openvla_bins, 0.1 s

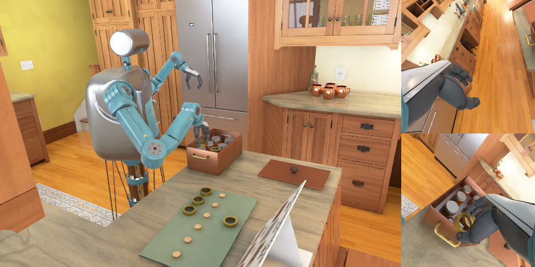R 6 43 1471, 5 93 35, 50 -33 80, 48, tips 15 15 124, 24 79 125, 6 78 125. L -43 -305 1957, 5 93 36, -99 10 -11, 44, tips 15 -18 124, 24 -76 125, 6 -76 126. Base. Camera 735, -5 -93 -36

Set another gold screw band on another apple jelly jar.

126 126 144 128 135 131 88 128 128 128 128 128 128 128 128 128 128 128 128 128 128 128 116 128 128 128 128 128 128 128 128 128 128 128 128
